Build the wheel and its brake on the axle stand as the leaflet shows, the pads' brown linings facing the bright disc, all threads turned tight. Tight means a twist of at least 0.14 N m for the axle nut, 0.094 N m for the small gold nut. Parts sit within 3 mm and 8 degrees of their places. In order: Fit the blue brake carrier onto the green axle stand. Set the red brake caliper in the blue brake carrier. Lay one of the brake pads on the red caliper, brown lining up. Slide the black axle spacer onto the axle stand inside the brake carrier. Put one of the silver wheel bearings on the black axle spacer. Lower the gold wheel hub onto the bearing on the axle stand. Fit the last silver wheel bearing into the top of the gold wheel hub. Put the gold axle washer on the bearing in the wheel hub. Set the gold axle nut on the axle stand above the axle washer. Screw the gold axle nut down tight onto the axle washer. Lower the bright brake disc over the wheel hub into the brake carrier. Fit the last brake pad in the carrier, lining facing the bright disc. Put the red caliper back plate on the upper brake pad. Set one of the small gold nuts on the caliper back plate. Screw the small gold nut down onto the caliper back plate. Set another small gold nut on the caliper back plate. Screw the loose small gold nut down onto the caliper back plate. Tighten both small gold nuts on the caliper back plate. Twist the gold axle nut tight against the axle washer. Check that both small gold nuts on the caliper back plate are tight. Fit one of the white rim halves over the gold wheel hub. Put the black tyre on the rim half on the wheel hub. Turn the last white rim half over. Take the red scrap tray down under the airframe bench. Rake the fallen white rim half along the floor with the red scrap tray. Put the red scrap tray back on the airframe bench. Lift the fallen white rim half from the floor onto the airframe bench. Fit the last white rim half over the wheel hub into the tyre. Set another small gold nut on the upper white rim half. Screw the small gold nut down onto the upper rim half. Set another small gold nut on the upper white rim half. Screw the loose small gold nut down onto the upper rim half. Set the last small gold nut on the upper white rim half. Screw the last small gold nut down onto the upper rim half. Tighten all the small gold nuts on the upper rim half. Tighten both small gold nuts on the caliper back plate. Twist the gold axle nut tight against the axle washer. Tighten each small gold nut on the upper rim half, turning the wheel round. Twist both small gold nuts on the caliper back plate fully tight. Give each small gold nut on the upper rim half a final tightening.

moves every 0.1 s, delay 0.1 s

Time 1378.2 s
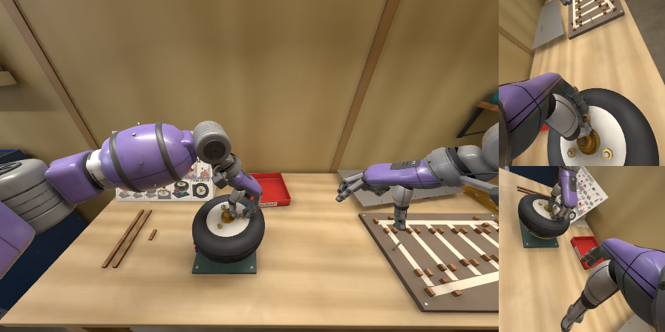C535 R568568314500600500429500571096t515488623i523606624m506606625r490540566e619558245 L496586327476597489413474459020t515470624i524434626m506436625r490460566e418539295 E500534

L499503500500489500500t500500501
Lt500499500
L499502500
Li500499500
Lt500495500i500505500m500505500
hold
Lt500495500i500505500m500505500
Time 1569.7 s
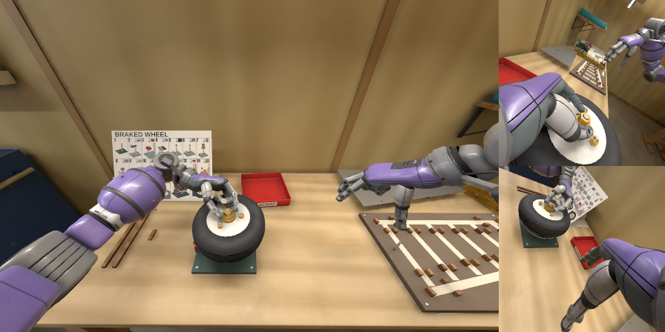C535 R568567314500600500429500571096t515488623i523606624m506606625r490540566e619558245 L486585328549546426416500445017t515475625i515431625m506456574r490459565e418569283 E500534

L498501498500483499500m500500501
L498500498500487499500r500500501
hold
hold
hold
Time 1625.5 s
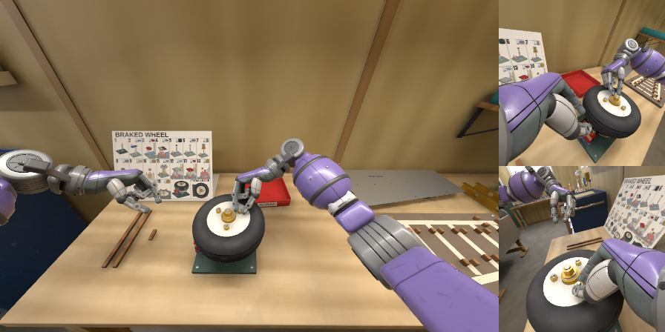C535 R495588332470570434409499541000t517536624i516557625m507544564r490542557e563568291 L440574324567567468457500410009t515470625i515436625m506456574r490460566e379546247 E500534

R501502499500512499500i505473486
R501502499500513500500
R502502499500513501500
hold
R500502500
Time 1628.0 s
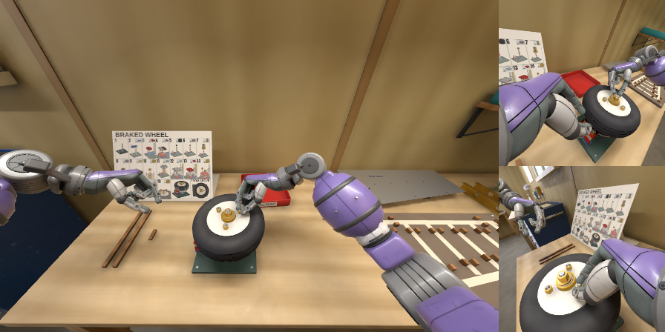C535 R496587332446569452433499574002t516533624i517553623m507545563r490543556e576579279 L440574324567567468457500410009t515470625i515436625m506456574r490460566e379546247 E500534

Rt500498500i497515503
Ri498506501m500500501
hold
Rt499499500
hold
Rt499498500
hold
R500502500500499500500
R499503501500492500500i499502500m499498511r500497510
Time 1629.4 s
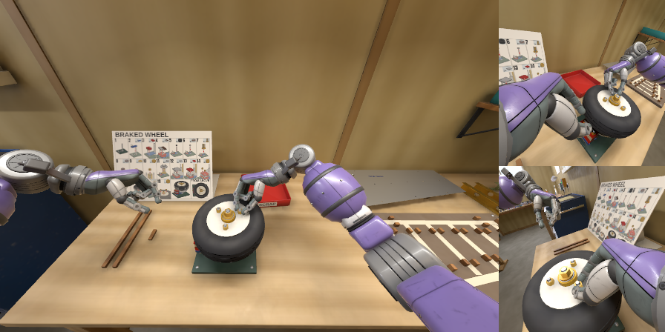C535 R496588332460569440417500555001t517534623i516558624m506543570r490540562e570574286 L440574324567567468457500410009t515470625i515436625m506456574r490460566e379546247 E500534

Rt498500500i500500501m500500497r500501497
Rt498499500i500501500m500501498r500501498
Rt498497500i499502500m500501500r500501500
Rm500500502r500500502
Rt499497501i500502501m500500503r500500503
Rm500500503r500499503
Ri500503501m500500503r500499503
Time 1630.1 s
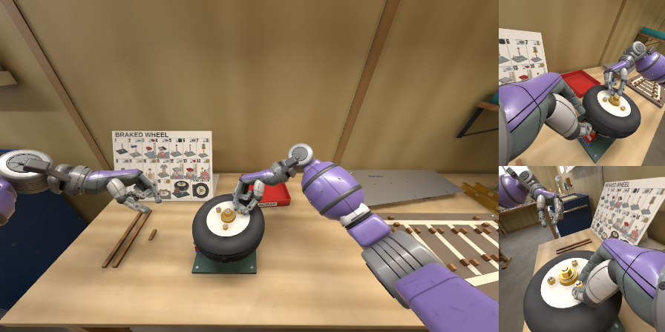C535 R496588332461569440416499554004t516533623i516560625m507544569r490541561e569574286 L440574324567567468457500410009t515470625i515436625m506456574r490460566e379546247 E500534

hold
Rm500500502r500500502
Rt498500500i499499500
Rt499505499i500495499r500501500
Rt499510498i501490497m500500497r500500497
Rt500512497i502488496r500500497
Ri502488496m500500497r500500497
Rm500500497r500500497
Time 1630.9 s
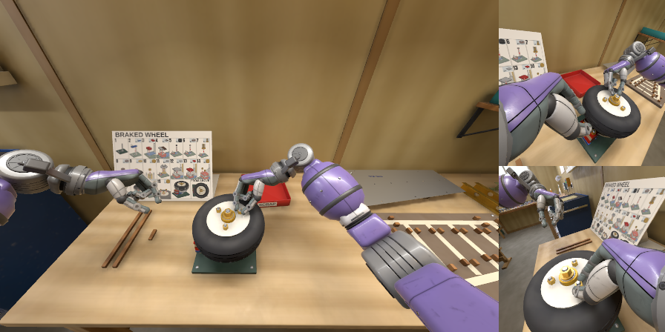C535 R496588332461569440416499554001t517535623i516559624m507544570r490541562e569574286 L440574324567567468457500410009t515470625i515436625m506456574r490460566e379546247 E500534

Rt499511496m500500497
Rm500500497r500501497
hold
Rt500515495i502484494m500500497r500501498
R500501499500502500500t501524490i504475489m500501498r500501499
R501501499500505500500t502527488i505473487
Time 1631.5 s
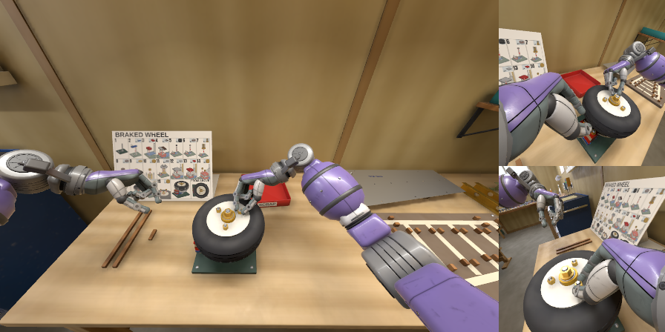C535 R496588332461569440416500554001t517535623i516558624m507544565r490542557e569574286 L440574324567567468457500410009t515470625i515436625m506456574r490460566e379546247 E500534

R501501499500508500500t501522490i504478489m500501499r500501499
R501501499500510500500t500513495i502487494
R501501499500511500500t501515494i502485493
R501501498500512500500t501518493i503481492
R501501498500513500500t502521491i504478489
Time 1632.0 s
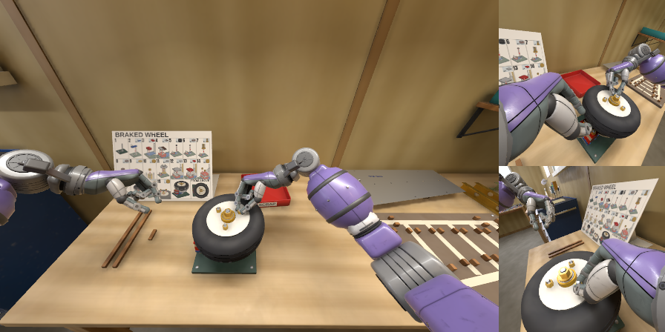C535 R496588332453570446424500565000t516538623i517556624m507545563r490543556e573577282 L440574324567567468457500410009t515470625i515436625m506456574r490460566e379546247 E500534

R501501498500514500500t503523489i505476487
R501502499500515500500t503524488i505475486e515507486
R501502499500514500500
R500501499499509500500t504524489
hold
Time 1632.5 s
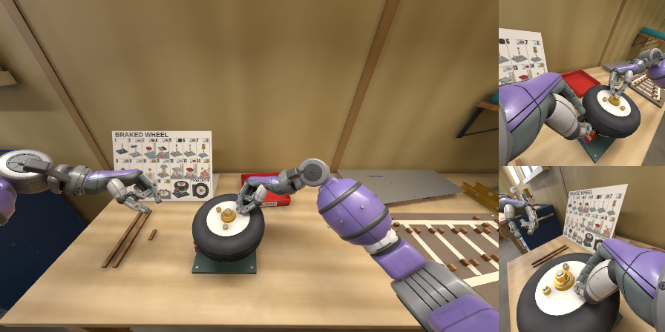C535 R496588332441570459442500582000t515540622i517555624m507545563r490543556e580581276 L440574324567567468457500410009t515470625i515436625m506456574r490460566e379546247 E500534

Rt504525489i504475487
hold
Rt503524489i504477488
Rt502515493i502486493m500500502r500499502
Rt500500499i499501499m499498507r500497506
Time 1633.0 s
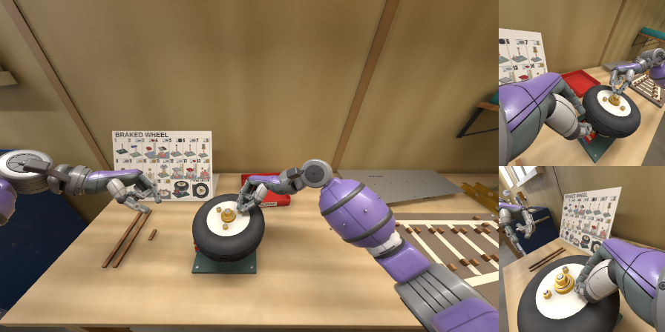C535 R496586332440569460445499583000t516540623i518552623m507545563r490543556e580581275 L440574324567567468457500410009t515470625i515436625m506456574r490460566e379546247 E500534

R499507499t499490502i498511502m499499506r500498506
Rt499489502i498513503m500499508r500499506
Rt498487502i497515503r500500505
R500506499500500499500i496515503
Rt498497501
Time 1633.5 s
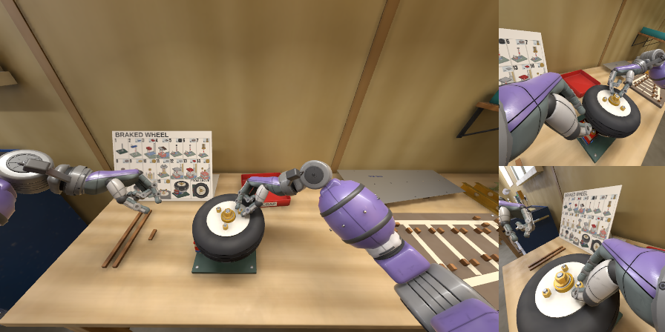C535 R496587332440569460445500583008t517530624i516563625m507543573r490540564e580581275 L440574324567567468457500410009t515470625i515436625m506456574r490460566e379546247 E500534

Ri498505501
R500503500
Rt498500500
hold
Ri499502500
R499503501t498501499
R498502503500497500500t497501499
R497502505500493500500i499502501
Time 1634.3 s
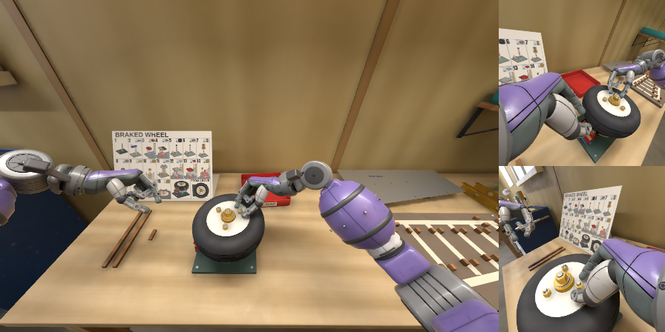C535 R496587332440569461445500583012t516528625i515566625m507543574r490541566e581581275 L440573324567567468457500410009t515470625i515436625m506456574r490460566e379546247 E500534

R495501507500490500500t499504499i500497499
R493501508500488499500t500510498i501491498m500500498r500500498
R492501509500487499500t500515496i502487496m500500497r500500497
R490501509500486500500t500516496m500500497r500500497
R488501509500485500500t499502500i499507502m499500502r500500502
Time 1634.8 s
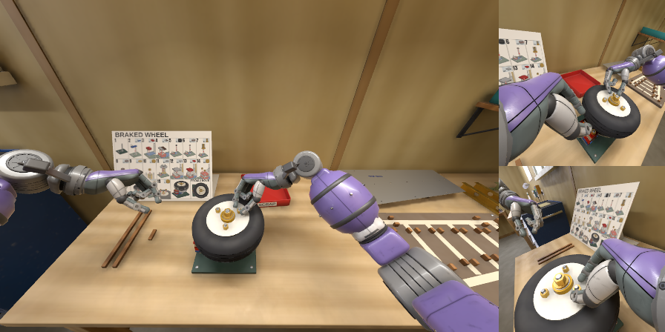C535 R494587335448570450431500572008t516528624i516557623m507543572r490541564e574577282 L440573324567567468457500410009t515470625i515436625m506456574r490460566e379546247 E500534

R486501507500484500500t499499500i498511503m499500502
R487501504500485500500t499497501i498510503m500500502
R489500502501487500500t498496501i499505501m500500501
R492501502501490500500i499504501
R493501501500492500500
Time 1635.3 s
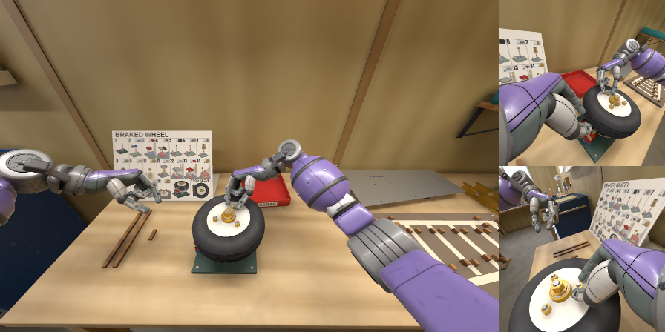C535 R489587337462569439415500552009t516529624i515564626m506544574r490541566e562569291 L440573324567567468457500410009t515470625i515436625m506456574r490460566e379546247 E500534

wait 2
Rt498503500
Rt498504500
Rt498504499
Rt498505499i500501500
R499500500i500500499
R499495500
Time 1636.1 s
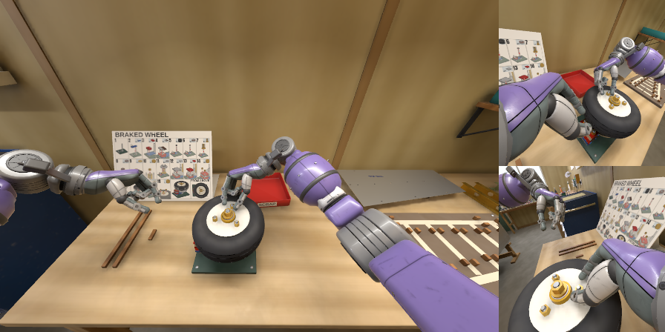C535 R488587337467569436411500546013t516527625i515565626m506544574r490541566e557566293 L440573324567567468457500410009t515470625i515436625m506456574r490460566e379546247 E500534

R500489500500502500500t497506498
R505488499500508500500i500499500
R512492497500515500500
R515496495500518501500t502499500
R516497495500520501500t502497501
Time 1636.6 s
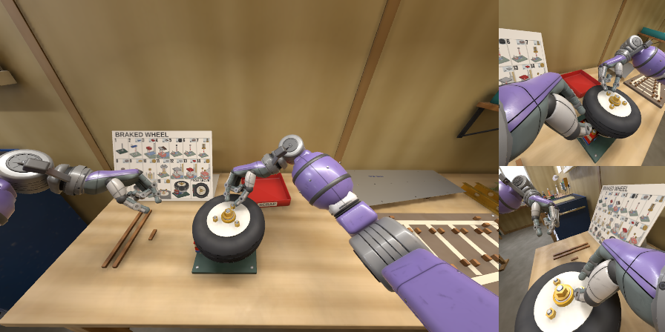C535 R490583337458570442419501558006t513532623i515564625m506544574r490541566e564569291 L440573324567567468457500410009t515470625i515436625m506456574r490460566e379546247 E500534

R514498495500519500500
R512498494500519500500
R510498492500519500500e528510479
R508499491500519500500
R506500489500519500500
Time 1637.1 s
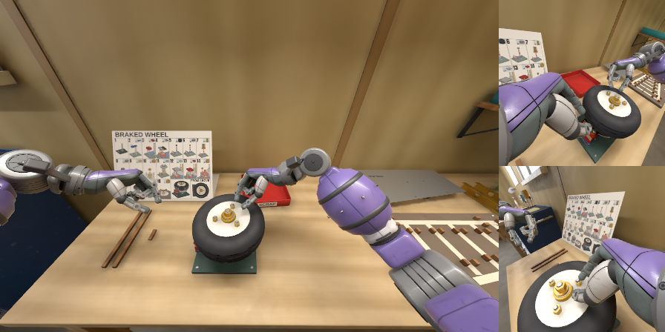C535 R496582334441570460444500583009t515530624i515564625m506544574r490541566e579577279 L440573324567567468457500410009t515470625i515436625m506456574r490460566e379546247 E500534

R504500489500519501500
R503501488500519501500
R503501488499518500500
R503500488499518500500
R502500488500519500500
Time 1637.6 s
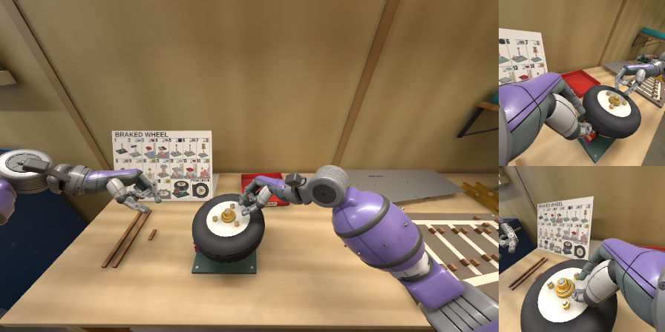C535 R498582329431570482475500597009t515530624i515564625m506544574r490541566e587582269 L440573324567567468457500410009t515470625i515436625m506456574r490460566e379546247 E500534

R499501488500519500500
R497501489500519500500
R494501490500519500500
R493502490500520500500
R492502490500519500500
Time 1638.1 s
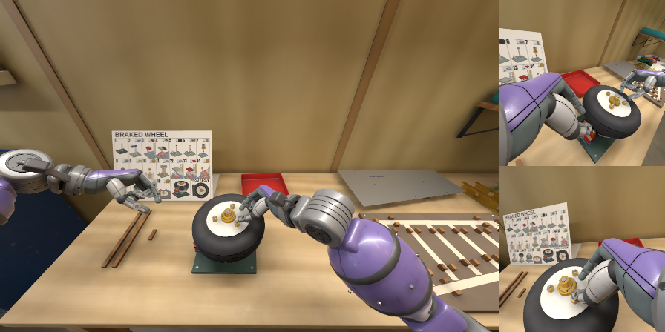C535 R497582324428569507510500600009t515530624i515564625m506544574r490541566e584590262 L440573324567567468457500410009t515470625i515436625m506456574r490460566e379546247 E500534

R493503490500518500500
R494506492500514500500
R496509495500509500500
hold
R500503500
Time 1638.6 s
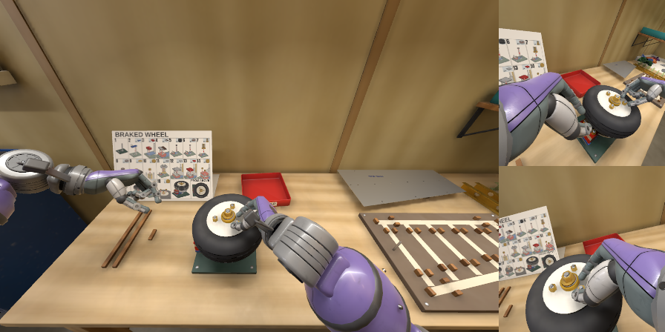C535 R494585320432569524534500594009t515530624i515564625m506544574r490541566e573597257 L440573324567567468457500410009t515470625i515436625m506456574r490460566e379546247 E500534

hold
hold
R501503500
R502506499
R502507499
R501505499500499500500e505498498
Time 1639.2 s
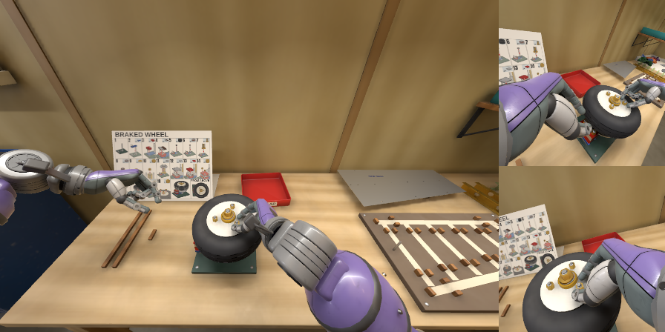C535 R495587320432569524534500594009t515530624i515564625m506544574r490541566e573598256 L440573324567567468457500410009t515470625i515436625m506456574r490460566e379546247 E500534

R500504500e504498500
Re502499500
hold
Rt498499500
hold
R498503500t497499500i499501500
Ri499501501
hold
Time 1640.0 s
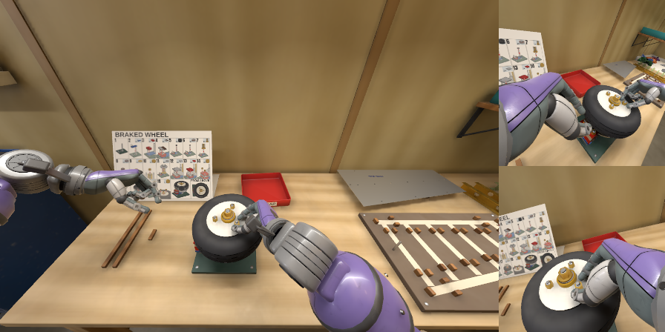C535 R495587320432569524533500594009t516530624i515564625m506544574r490541566e574597255 L440573324567567468457500410009t515470625i515436625m506456574r490460566e379546247 E500534

hold
Rt497499500i499502500
hold
Rt498501500i500497500
R499503500t499504500i500495500
hold
Rt499504500i501494500
Rt499504500i501494500
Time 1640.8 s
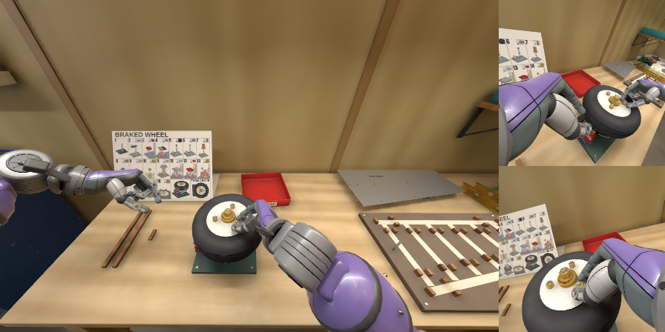C535 R494587320432569524533500594005t516532624i515560626m506544574r490541566e574597255 L440573324567567468457500410009t515470625i515436625m506456574r490460566e379546247 E500534

Rt499500500
Rt499505498i501494497r500500499
Rt500510496i502489495m500500497r500500497
Rt500515495i502486494
Rm500500497r500500497
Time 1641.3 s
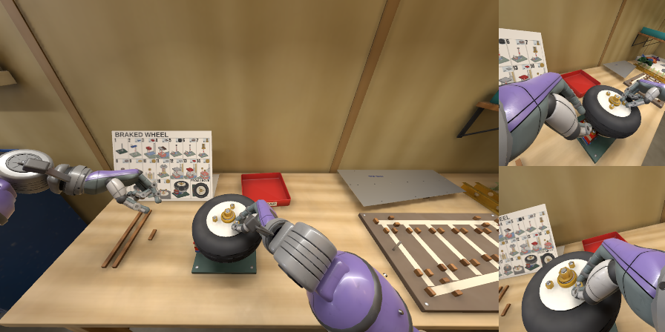C535 R494587320432569524533500594002t517534624i516557625m506544573r490541565e574597255 L440573324567567468457500410009t515470625i515436625m506456574r490460566e379546247 E500534

Rm500500497r500500497
Rt500513496m500500497
Rm500500497r500500497
Rt500516495i503484494m500500497
R500502499499502499500t502525489i505475488m500500497r500501497
R500502499499504499500t502528488i505472486m500500497
R499502499500506500500t502526488m500500497r500501498
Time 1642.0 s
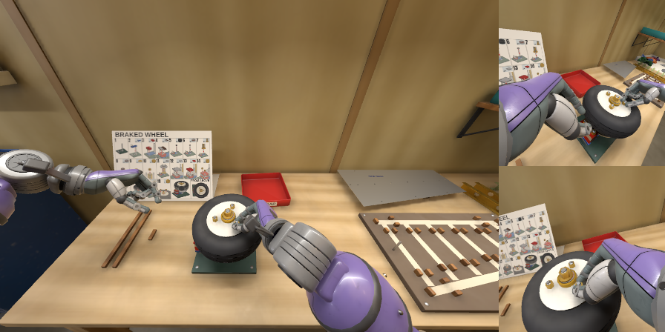C535 R494588320432569524534500594000t517538623i517553624m506544566r490541559e574598255 L440573324567567468457500410009t515470625i515436625m506456574r490460566e379546247 E500534

R498502499500508500500t502525489i505475487r500501498
R499501498500509500500m500501498
R498502499500510500500i505474486r500501499
R499502499500511500500
R499502499499511499500t503526488i506473486
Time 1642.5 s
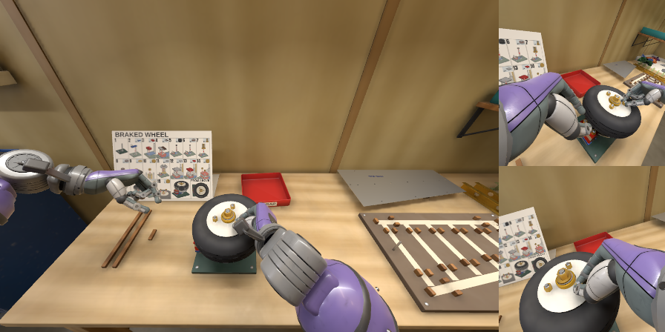C535 R494587320436569534547500589000t516539623i517554625m506545563r490543556e568600254 L440573324567567468457500410009t515470625i515436625m506456574r490460566e379546247 E500534

R498502499499512499500
R498502499500513500500e482503500
R499502499500513500500
R499502499500513499500
hold
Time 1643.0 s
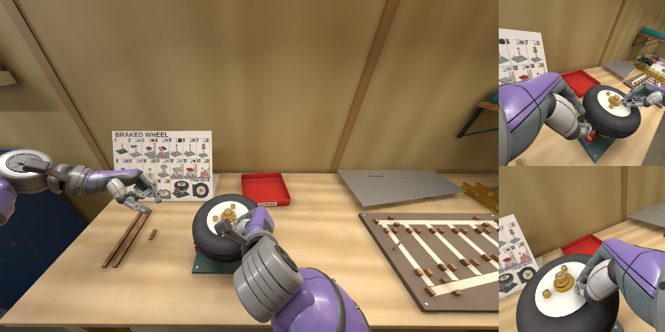C535 R494587320445569547564500577000t514539623i516554625m506545563r490543556e558602254 L440573324567567468457500410009t515470625i515436625m506456574r490460566e379546247 E500534

R499503500500504500500i506472484
hold
hold
R500503501499500499500t505519492i504478489
Rt502506498i501494498
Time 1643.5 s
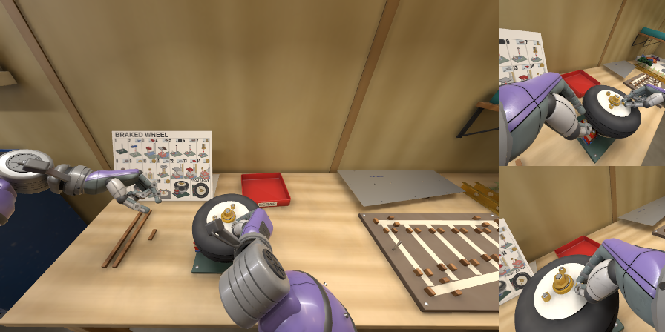C535 R494587320448568551570500571000t513540622i517553624m506545563r490543556e554603253 L440573324567567468457500410009t515470625i515436625m506456574r490460566e379546247 E500534

Rt498499500i499503501
Rt496498500i499504501
Rt496498500i499504501
Rt496498500i499503500
Rt497495500i499506500m500500502r500499502
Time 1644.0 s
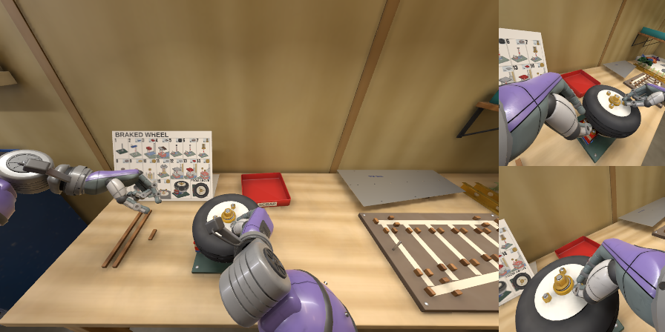C535 R494587320448569551570500572000t517537623i517557626m506545563r490543556e554602254 L440574324567567468457500410009t515470625i515436625m506456574r490460566e379546247 E500534

Rt497493501i499506499r500499505
Rt498493501i499506499m500499507r500497506
Rt498492501m500497506r500498506
Ri499503500m500499506r500499505
Rt499498501i500503501m500500505r500500504
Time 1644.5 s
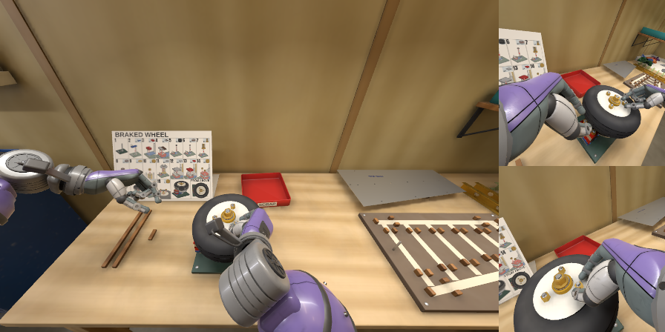C535 R494587320448569550570500572008t516531623i515565625m506543569r490540562e554603253 L440573324567567468457500410009t515470625i515436625m506456574r490460566e379546247 E500534

Rt500508499i501495499m500501503r500500501
Rt501518495i502484495m500501499r500501498
Rt502527490i504475491m500500497r500500497
Rt500518493i502485494m500500497r500500497
R501501502500496500500t499511497i500492498m500500497r500500497
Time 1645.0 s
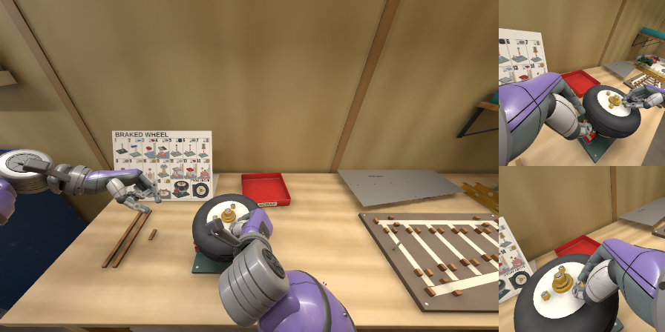C535 R494588320448569550570500572001t517535623i517559623m506544571r490541563e554603253 L440573324567567468457500410009t515470625i515436625m506456574r490460566e379546247 E500534

R502500503500492500500t499506498i498497499m500500497r500500497
R503501504500489500500t500504499i500499500m500500497r500500497
R503501505500486500500t499502499i500501500m500500497r500501497
R504501506500483500500t499501500i500502501m500500497e530493504
R504501506500482500500t498500500i499503501m500501499r500501500e532491505
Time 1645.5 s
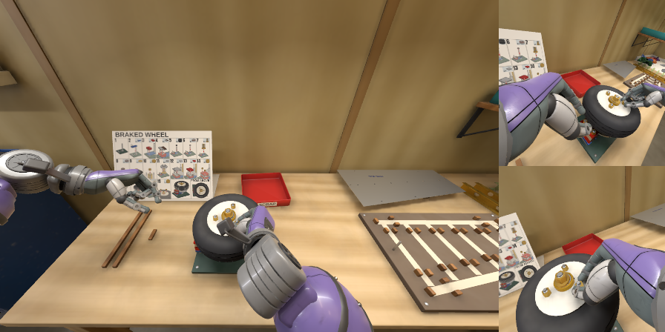C535 R494588320441569542558500581003t517534623i516560624m507544566r490541558e561602254 L440573324567567468457500410009t515470625i515436625m506456574r490460566e379546247 E500534

R505501506500484500500t498500500i499503501m500500502r500500502e528491504
R504501505500488500500t498501500i500504501m500500503r500500503e522492503
R503501504500489500500t498502500i500504501m500500504r500499503
R503501504500489499500t498502500m500500503r500499503
R503501504500489499500m500500503
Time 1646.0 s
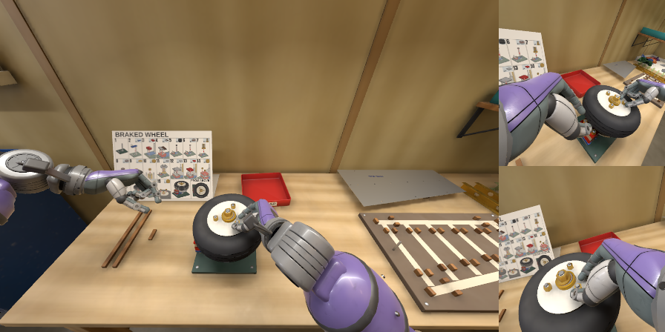C535 R495587322432569526535500593010t518529625i516563625m507544568r490541561e574598256 L440573324567567468457500410009t515470625i515436625m506456574r490460566e379546247 E500534

R503501505500489500500
R502501505500489500500t497504499r500500501
R502501505500489500500
R502502506500486500500m500500501r500500501
R502502506500483500500i499500500
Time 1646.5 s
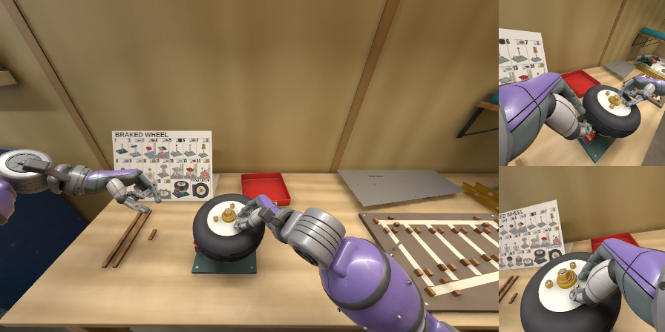C535 R496587323429569512516500599012t518528625i516564625m507544571r490540563e581593258 L440573324567567468457500410009t515470625i515436625m506456574r490460566e379546247 E500534

R503502507500482499500t497506499m499500500
R503502507500484500500t498507498i500499499m500500498r500500499
R503502506500487500500r500501498
R502501505500490500500m500500498
R502501504500494500500t497511497i500496499r500500498
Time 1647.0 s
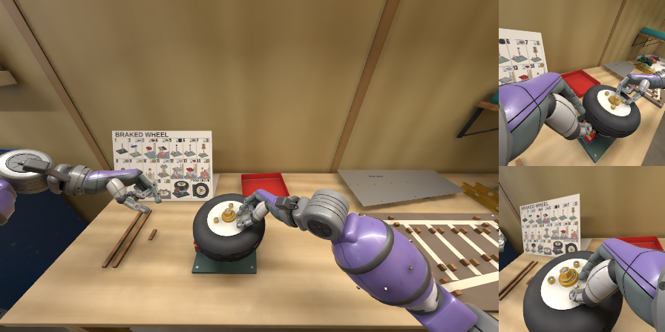C535 R496587324428569492488500599011t518527625i516563624m507544570r490541562e589586262 L440573324567567468457500410009t515470625i515436625m506456574r490460566e379546247 E500534

Rt498515496i501491498m500500497r500500498
Rt499520494i502486496m500500497r500500497
Ri501491497m500500497
Rt496496501i498509503m500500507r500499506
Rt496494501i498510503r500499506
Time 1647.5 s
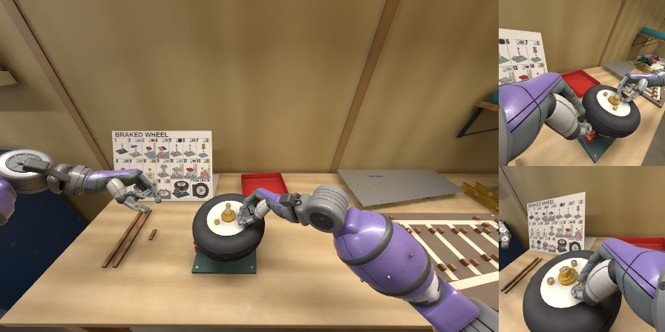C535 R497588325429569488483500599002t518534624i517557623m506544566r490541559e590584263 L440573324567567468457500410009t515470625i515436625m506456574r490460566e379546247 E500534

R500501501500501499500t496494501i498510503r500500506
R500502499500503499500t496496500r500500502
R500503498500505500500t496497500i499505501
R500504498500504500500i498505501
Rt496498500
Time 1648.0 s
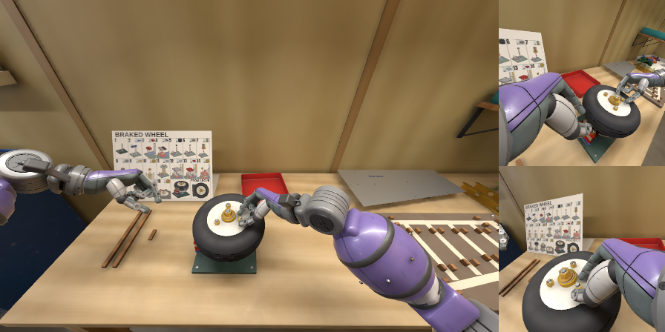C535 R497587325428569491487499599010t516529624i515565626m507544574r490540566e590585262 L440573324567567468457500410009t515470625i515436625m506456574r490460566e379546247 E500534

R499504500i498503500
hold
Rt498500501i500496500
Rt500503501i501494500
Rt500504500i501493499
Rt499506499i501492499
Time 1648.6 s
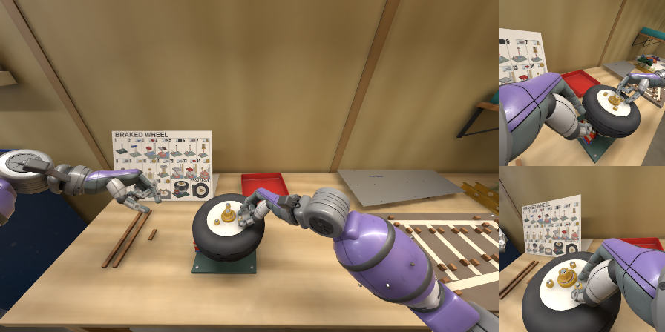C535 R497587325428569492488499599009t516530625i515564626m507544574r490540566e589586262 L440573324567567468457500410009t515470625i515436625m506456574r490460566e379546247 E500534

Rt498507500i500494500
Rt498501499i500495500
Rt498503499i500497499
Rt499509497i501492497m500500499r500500499
Rt500515495i502488495m500500497r500500497
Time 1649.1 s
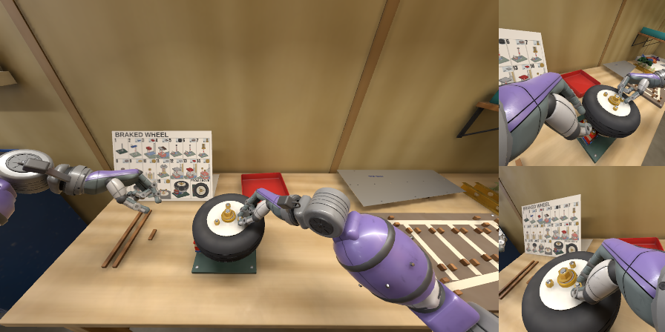C535 R497587325428569492488499599004t517531625i516556626m507544574r490540566e589586262 L440573324567567468457500410009t515470625i515436625m506456574r490460566e379546247 E500534

Rt499517495i502487495
Ri502487495m500500497r500500497
Rm500500497r500500497
Rm500500497
Rm500500497r500500497
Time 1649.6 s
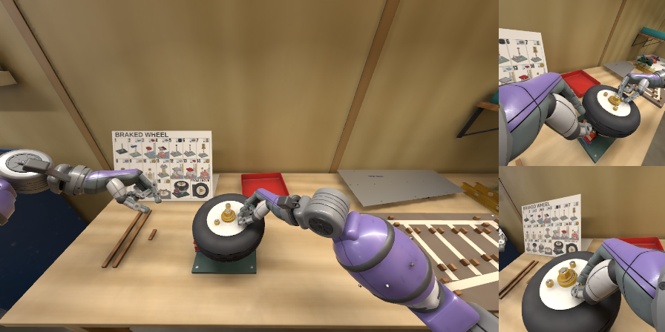C535 R497587325428569492488499599002t517533625i516556625m507544569r490540561e589586262 L440573324567567468457500410009t515470625i515436625m506456574r490460566e379546247 E500534

hold
Rt500519493i503484493m500500497r500501497e502498501
R500503500499502499500t501528488i505475487m500500497
R500503499499504500500t502531486i506472485m500500497
R499502499500507500500i505476487m500501498r500501499
R499502499500508500500
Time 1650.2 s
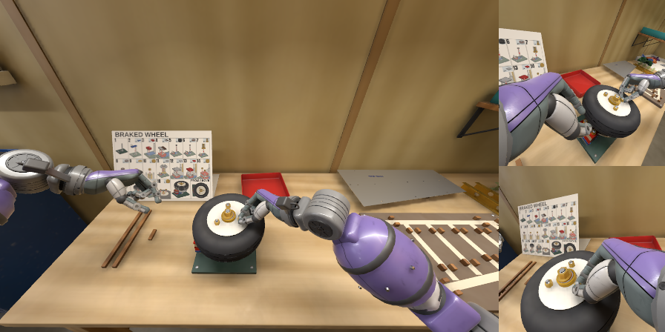C535 R497588325428569494492500600000t518537623i517552624m507544564r490541557e590586262 L440573324567567468457500410009t515470625i515436625m506456574r490460566e379546247 E500534

R500502499500509500500r500501499
R500502499500510500500
R499502499500512499500
R499501499500511499500t502527487i505474486r500501500
R500501499500507500500
